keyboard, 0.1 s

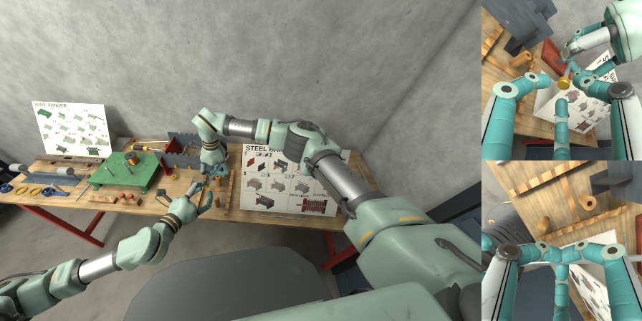R -99 521 432, 0 100 1, 84 0 55, 1, tips 0 -6 130, 6 3 130, -12 7 132. L -133 509 346, 41 23 88, 9 -97 22, 33, tips 0 25 147, 21 -12 146, -22 -13 146. Base. Camera 1522, 0 72 69, 100 0 0

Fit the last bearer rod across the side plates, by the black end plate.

R> z15 L> d3 w6 x1
